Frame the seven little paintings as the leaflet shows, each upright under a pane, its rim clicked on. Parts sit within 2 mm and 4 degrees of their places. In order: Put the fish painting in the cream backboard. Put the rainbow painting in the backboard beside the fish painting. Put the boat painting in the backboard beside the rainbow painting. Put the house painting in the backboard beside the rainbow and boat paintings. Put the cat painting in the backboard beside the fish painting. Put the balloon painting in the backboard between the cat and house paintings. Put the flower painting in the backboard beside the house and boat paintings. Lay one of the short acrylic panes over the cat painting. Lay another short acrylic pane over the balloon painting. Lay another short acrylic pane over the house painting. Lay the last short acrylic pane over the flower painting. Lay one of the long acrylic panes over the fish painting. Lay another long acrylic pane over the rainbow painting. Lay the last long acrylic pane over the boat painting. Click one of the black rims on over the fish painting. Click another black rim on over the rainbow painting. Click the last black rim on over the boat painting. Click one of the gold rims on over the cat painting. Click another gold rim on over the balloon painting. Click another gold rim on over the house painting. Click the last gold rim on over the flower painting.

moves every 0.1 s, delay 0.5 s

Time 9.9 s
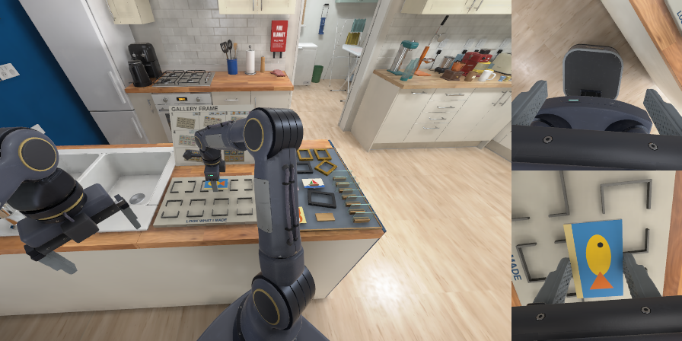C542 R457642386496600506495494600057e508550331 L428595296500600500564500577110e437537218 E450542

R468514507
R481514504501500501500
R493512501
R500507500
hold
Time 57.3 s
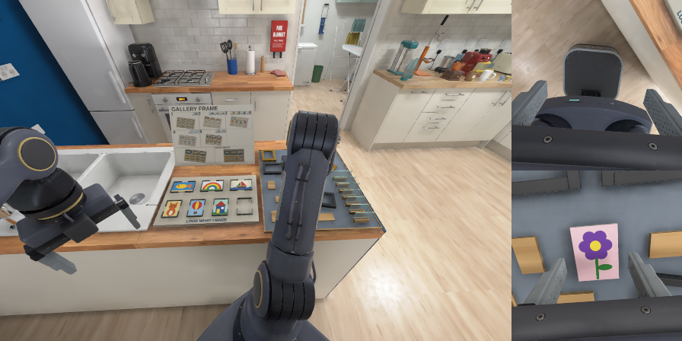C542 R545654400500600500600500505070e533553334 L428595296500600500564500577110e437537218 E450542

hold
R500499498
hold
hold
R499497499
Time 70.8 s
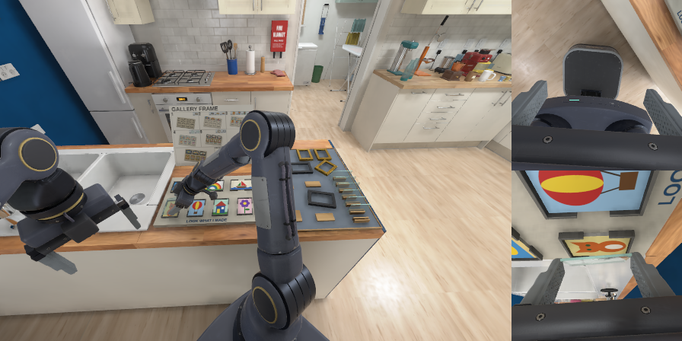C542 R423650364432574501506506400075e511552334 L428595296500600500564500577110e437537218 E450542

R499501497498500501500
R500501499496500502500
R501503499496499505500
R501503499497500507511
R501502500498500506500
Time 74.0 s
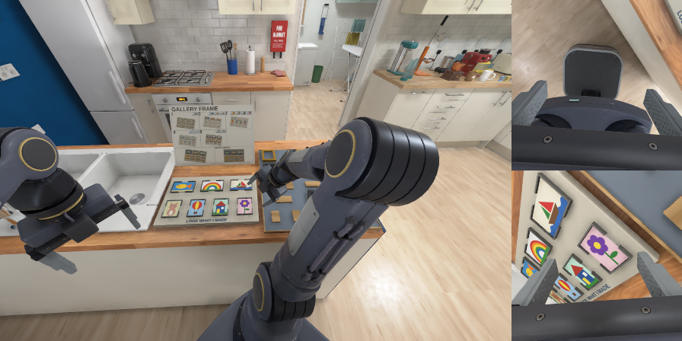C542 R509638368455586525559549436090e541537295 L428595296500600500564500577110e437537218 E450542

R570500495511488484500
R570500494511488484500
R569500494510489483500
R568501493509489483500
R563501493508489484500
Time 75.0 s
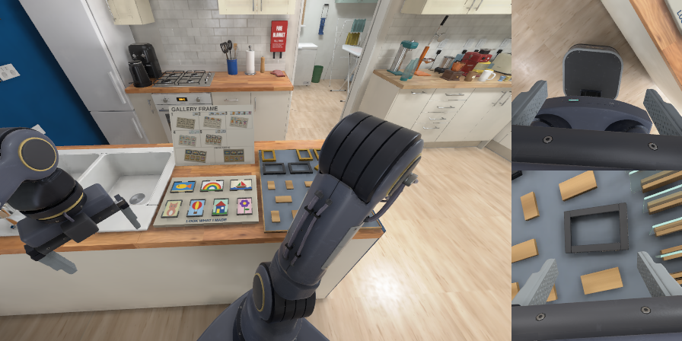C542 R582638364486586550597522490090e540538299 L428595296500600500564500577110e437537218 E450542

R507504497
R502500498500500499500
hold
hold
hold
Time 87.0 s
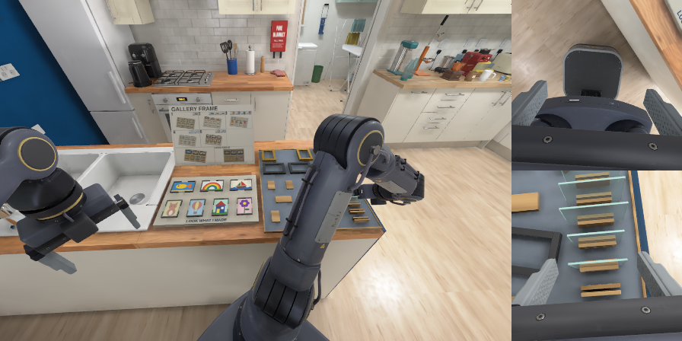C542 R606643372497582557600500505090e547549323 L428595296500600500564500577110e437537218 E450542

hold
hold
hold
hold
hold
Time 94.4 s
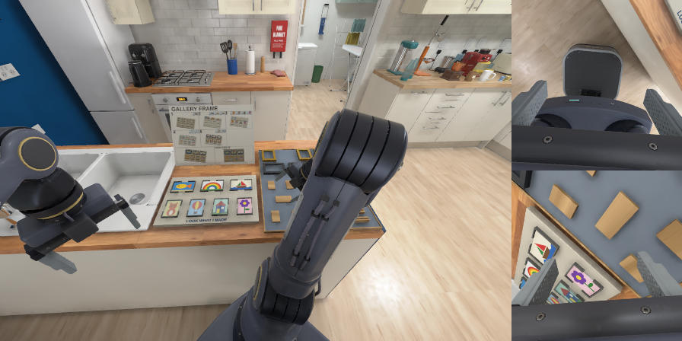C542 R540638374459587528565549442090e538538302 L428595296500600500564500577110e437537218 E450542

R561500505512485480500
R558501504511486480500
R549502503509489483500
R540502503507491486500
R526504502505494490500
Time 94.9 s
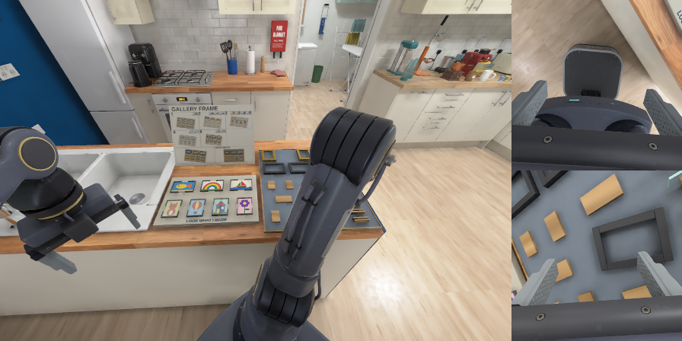C542 R572637378478588543590535475090e539540309 L428595296500600500564500577110e437537218 E450542

R515505501503497494500
R507503500
R502501499501500499500
hold
R499499499500500500500
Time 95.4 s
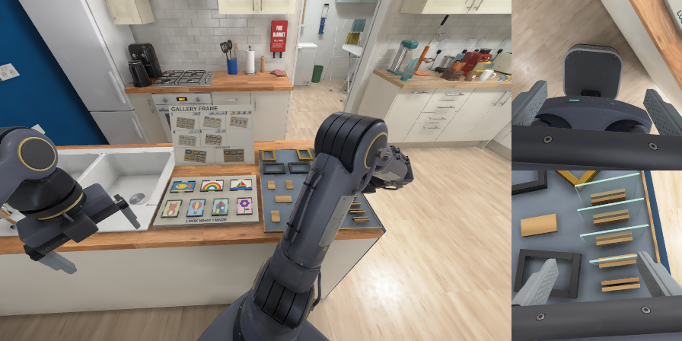C542 R601638381494583555600506502090e546547319 L428595296500600500564500577110e437537218 E450542

hold
hold
R500504499
R500509498
R499513498e506504503
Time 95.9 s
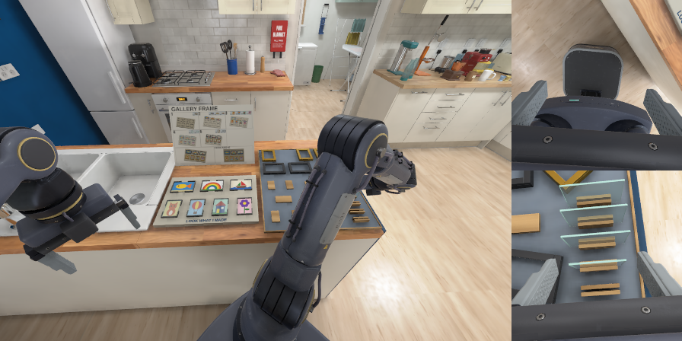C542 R605640381497582558600500505090e548548321 L428595296500600500564500577110e437537218 E450542

R499515499e507504503
R500514499
R501510499
R500506499
R499504499500500500478
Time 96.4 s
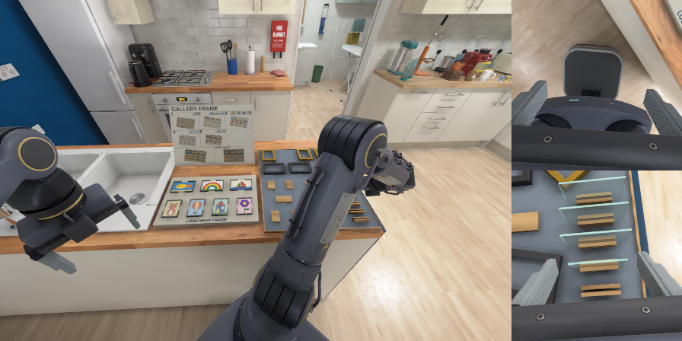C542 R605643381497582557600500505090e549549322 L428595296500600500564500577110e437537218 E450542

hold
hold
hold
hold
hold
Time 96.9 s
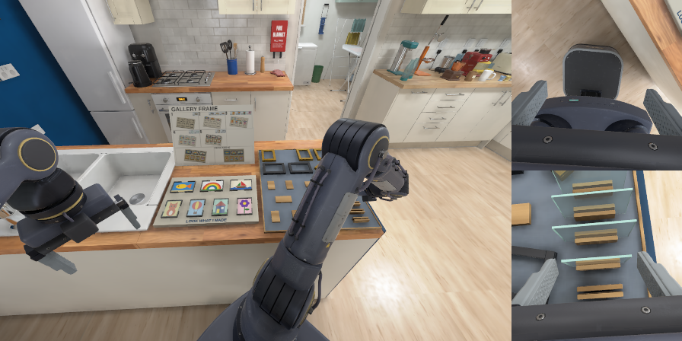C542 R605649381497582557600500505090e551551324 L428595296500600500564500577110e437537218 E450542

R500497499
R500490498
R498481498500501501500
R489473498498503504490
R478470497496506509500
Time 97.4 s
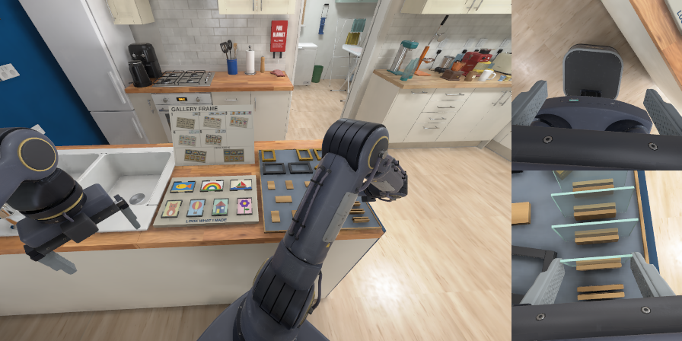C542 R605650381497582557600500505075e551552324 L428595296500600500564500577110e437537218 E450542

R462477495493511515500
R449485494490514520500
R444491493489516521500
R442494492488517521500
R443496492486516521500
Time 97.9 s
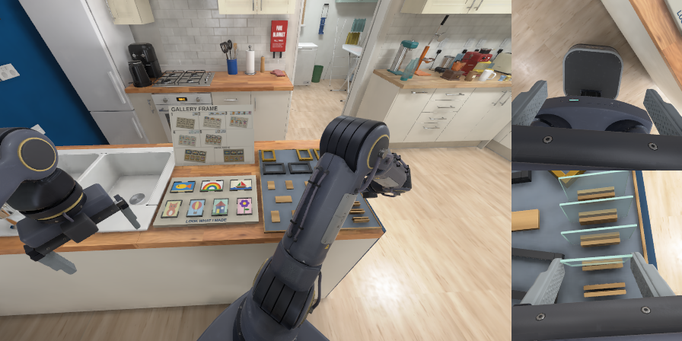C542 R603642381496583556600503503075e548548321 L428595296500600500564500577110e436537218 E450542

R442498492485517521500
R443499493485517520500
R442500493484517519500
R441501492483517518500
R444501492482517517500
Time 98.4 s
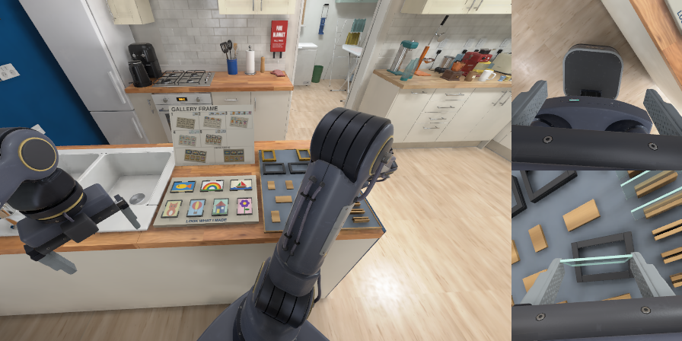C542 R577635378481588544591533474075e540540309 L428595296500600500564500577110e437537218 E450542

R444502492481517516500
R442505492480517516500
R443506493480516515500
R445508493480515514500
R449511493481514512500
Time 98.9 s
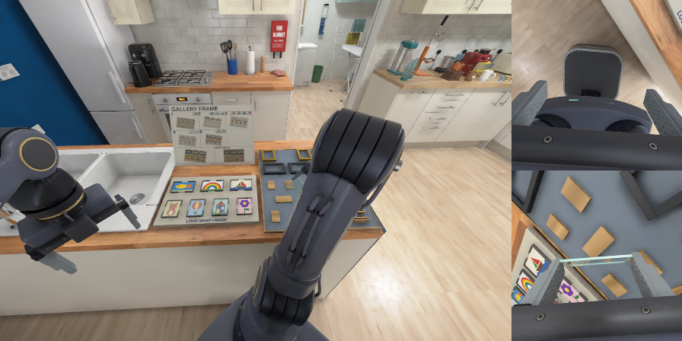C542 R545635374460588527560547435075e538538302 L428595296500600500564500577110e437537218 E450542

R453513494482513511500
R464515495486510508500
R475518495490507506500
R486517497494504503500
R495514498498502501500
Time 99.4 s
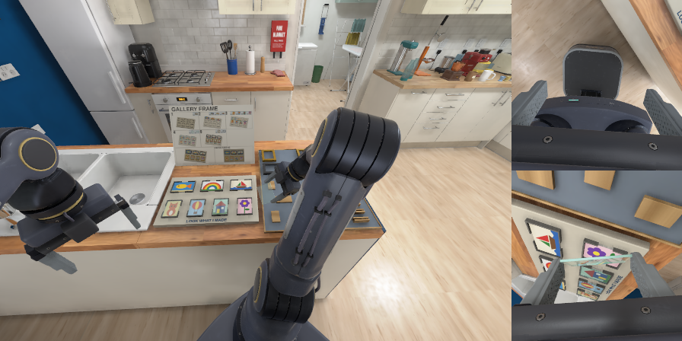C542 R514638370442581509524528407075e539539307 L428595296500600500564500577110e437537218 E450542

R499507498
R500502498500500500500
hold
hold
R501500499500500501500
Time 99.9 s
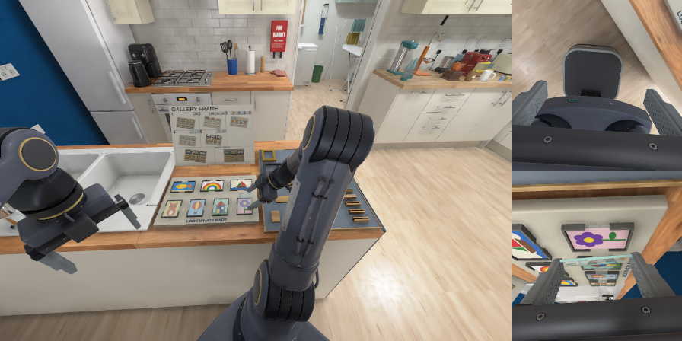C542 R497647368433574501506506400075e538543318 L428595296500600500564500577110e437537218 E450542

R501502499
R500503499501500501500
R500503498
R499502497
R498501497499500500500
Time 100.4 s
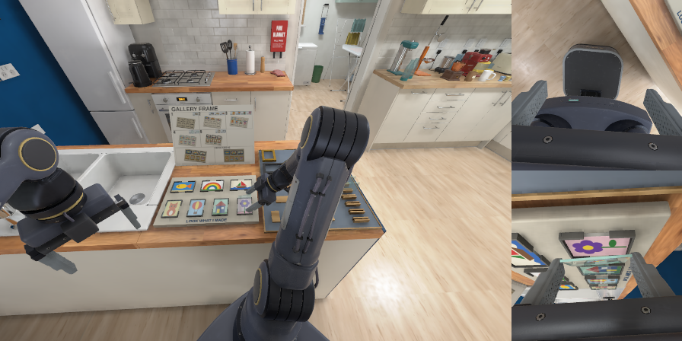C542 R496650368432574501505506400075e538544320 L428595296500600500564500577110e437537218 E450542

R499501498498499501500
R500501499496499502500
R501502499496500504500
R501502499497500505511
R501501499499500505500
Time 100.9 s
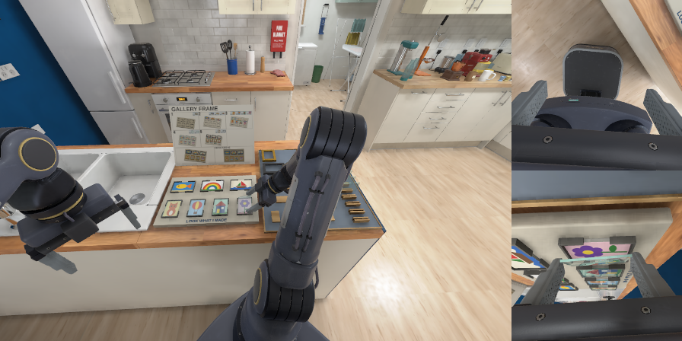C542 R496652368431573501505506400075e538545322 L428595296500600500564500577110e437537218 E450542

R500500499
hold
R500499498500500500500
hold
hold
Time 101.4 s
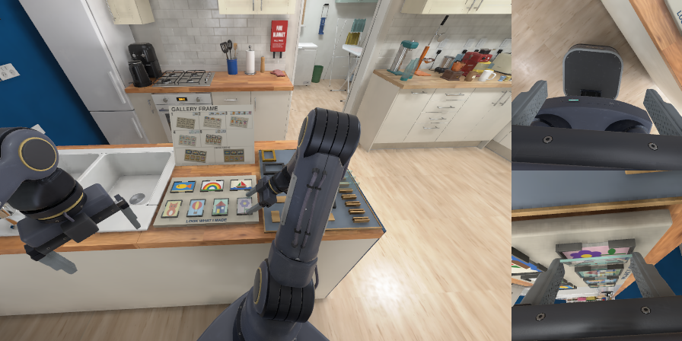C542 R496653368427568496506500400075e538548327 L428595296500600500564500577110e437537218 E450542

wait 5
R501499498
hold
hold
hold
R500488499
R504476499502499499522
R519473502508496496500
R534476505515492493500
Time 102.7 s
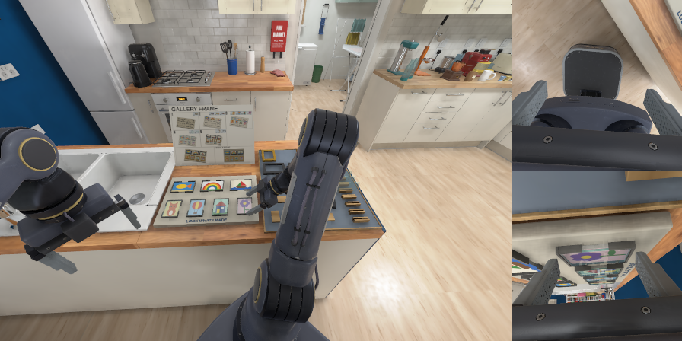C542 R496653368426567496506500400086e538548327 L428595296500600500564500577110e437537218 E450542

R547482508521489490500
R555488510524487487500
R558491511524485486500
R558493511523484485500
R559494511523484483500
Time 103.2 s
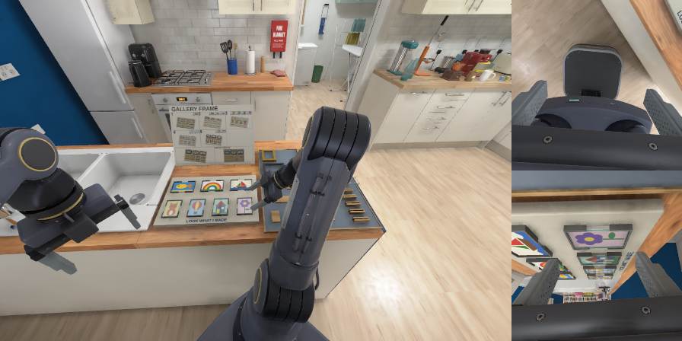C542 R504643369430572500512512402091e539543317 L428595296500600500564500577110e437537218 E450542

R559495510522483482500
R559496510520483482500
R560497511519483481500
R559498511519483480500
R558498510518483480500
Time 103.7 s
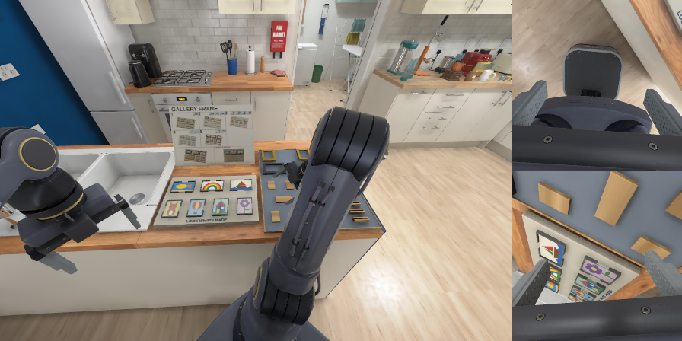C542 R536638376449584518546545424108e539540310 L428595296500600500564500577110e437537218 E450542

R560498510517482478500
R559498511516482477500
R555499510514484478500
R551500509512485479500e514510510
R545502507510487481500
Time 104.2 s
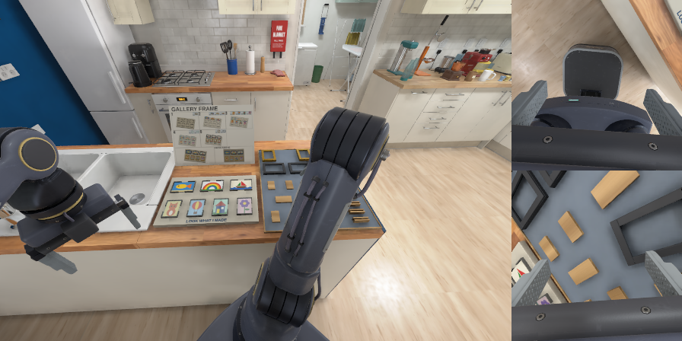C542 R568637383471588537582543462108e541542313 L428595296500600500564500577110e437537218 E450542

R536503506508490484500
R523504504505494489500
R515505502503496493500
R506503500
R502501499
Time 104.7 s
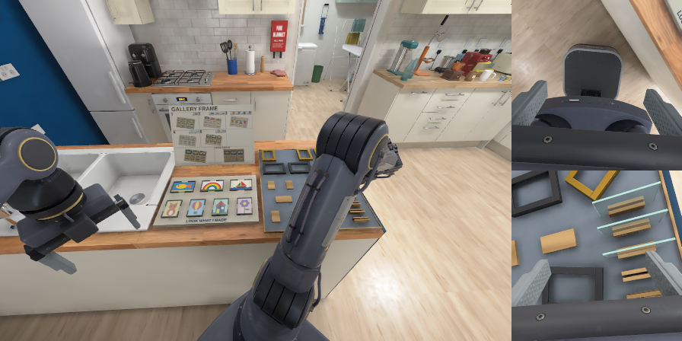C542 R598637389491584553599511498108e547547320 L428595296500600500564500577110e437537218 E450542

hold
hold
hold
hold
R499499499
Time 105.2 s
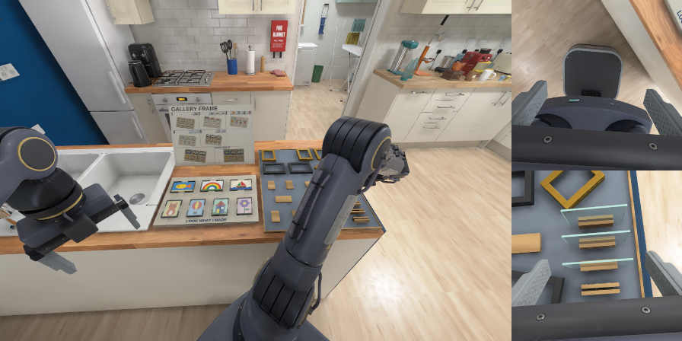C542 R605639390497582557600500505108e550550322 L428595296500600500564500577110e437537218 E450542

R498499500
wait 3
R501504498
R501510498
R500514498
R500514499
R500513499501500500500
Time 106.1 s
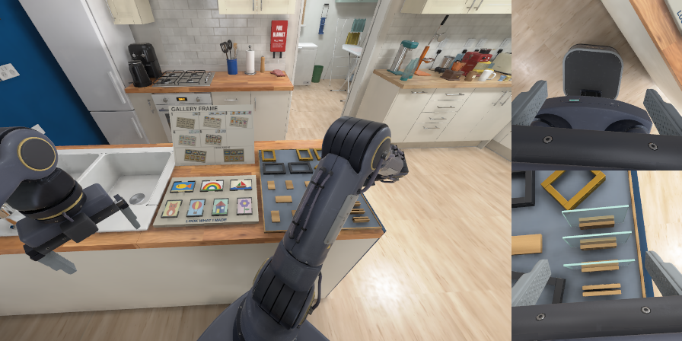C542 R605639391497582557600500505108e550550322 L428595296500600500564500577110e437537218 E450542

R500511499
R500507499
R500504499500500500478
hold
hold
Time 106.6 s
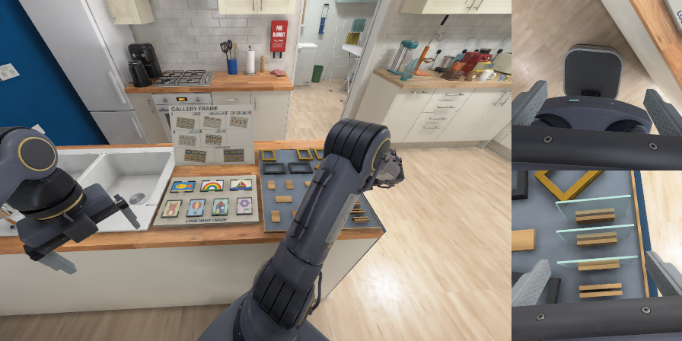C542 R605646391497582557600500505108e552552324 L428595296500600500564500577110e437537218 E450542

hold
hold
hold
R500497498
R500489498500500500491
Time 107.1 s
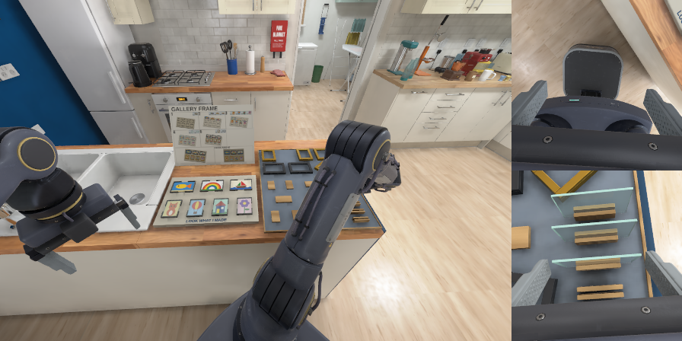C542 R605649391497582557600500505106e553553325 L428595296500600500564500577110e437537218 E450542

R498479499500499499500
R486473500500495496500
R471473500501489492500
R456479501502483488500
R446485502502478486500
R442491502502477484500
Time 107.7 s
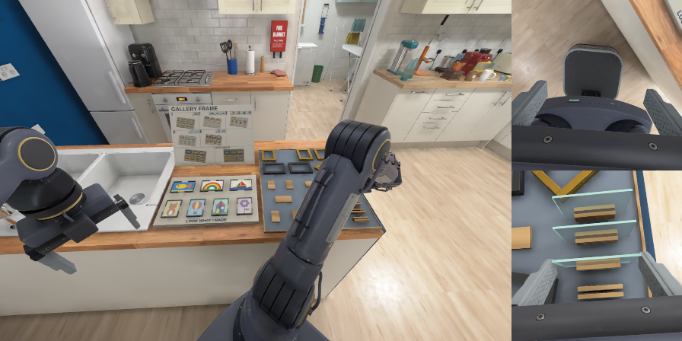C542 R605646391497582557600500505093e552551323 L428595296500600500564500577110e436537218 E450542

R441493502502477483500
R441494502502476484500
R440495501502476484500
R440497501502477483500
R441497501502477483500
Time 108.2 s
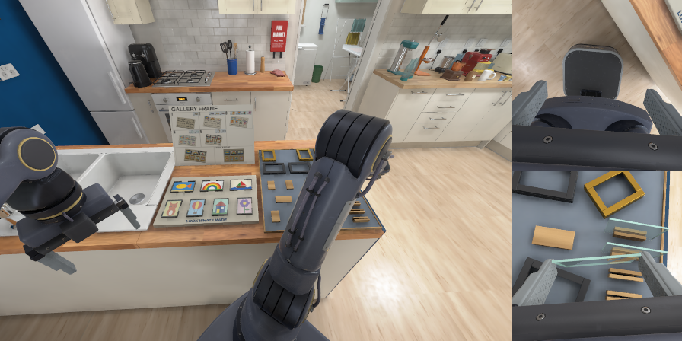C542 R584635392497581559592479533093e541541310 L428595296500600500564500577110e437537218 E450542

R442497500502477484500
R443498500502477484500
R451498500502481486500
R456499499502483487500
R459499499502484488500e489498504
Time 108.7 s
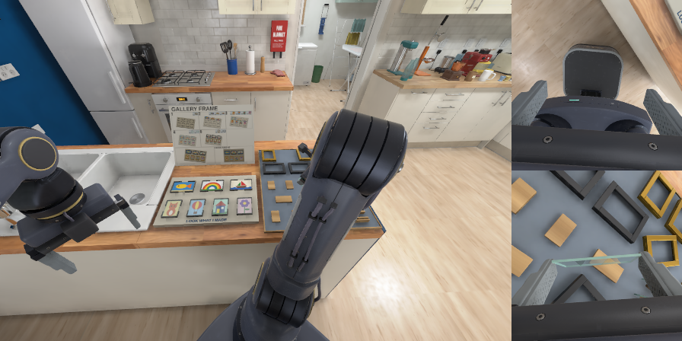C542 R551633393496579561558452566093e537537298 L428595296500600500564500577110e437537218 E450542

R459500499502484489500e490499506
R458500499502484488500e495501509
R457501499502484488500e504503513
R458501499502484488500e525510522
R459499500502484488500e545520535
